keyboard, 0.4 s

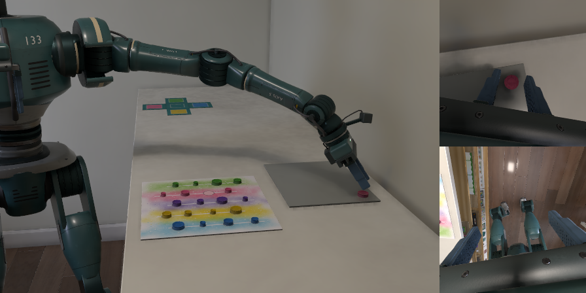R -446 229 880, 0 100 0, -90 0 -44, 110. L 355 464 1087, 55 82 -15, -25 -1 -97, 39. Base. Camera 510, 0 33 95, 100 0 0

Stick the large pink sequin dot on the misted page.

L> d1 f1
